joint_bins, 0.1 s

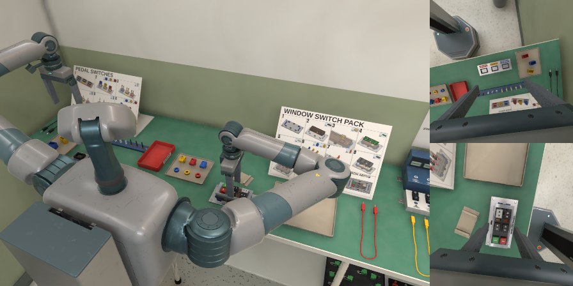R joints 81 36 -82 126 85 -100 -4, 474 -141 78, 0 -5 -100, -100 -6 0, 70. L joints 1 112 9 101 114 -95 13, 436 588 300, 0 0 -100, 0 100 0, 128. Torso joints 659. Base. Camera -295 -442 992, 69 34 -64, 42 -91 -3

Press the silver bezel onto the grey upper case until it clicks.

135 130 126 129 134 130 128 140 128 127 127 129 127 129 129 255 131 128 128 128
